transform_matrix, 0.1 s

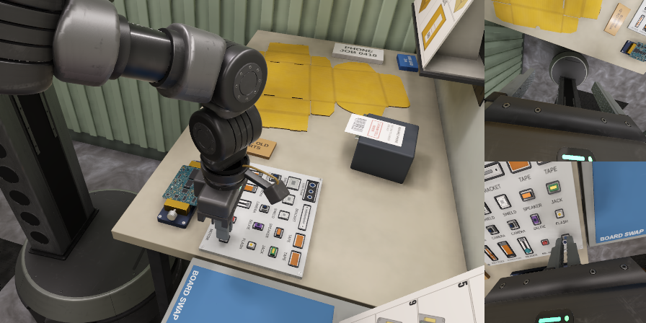R 540 -318 32, 0 0 -100, -8 -100 0, 8. L 362 136 308, 0 0 -100, 0 -100 0, 110. Base. Camera 637 -710 530, -14 75 -65, 98 21 4
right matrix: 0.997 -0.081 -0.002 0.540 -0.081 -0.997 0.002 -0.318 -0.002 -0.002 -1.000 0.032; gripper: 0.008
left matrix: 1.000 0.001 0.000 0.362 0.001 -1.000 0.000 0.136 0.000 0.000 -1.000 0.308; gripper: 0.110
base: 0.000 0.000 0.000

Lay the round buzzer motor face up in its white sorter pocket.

right matrix: 0.997 -0.081 -0.002 0.539 -0.081 -0.997 0.002 -0.317 -0.002 -0.002 -1.000 0.027; gripper: 0.000
base: 0.000 0.000 0.001
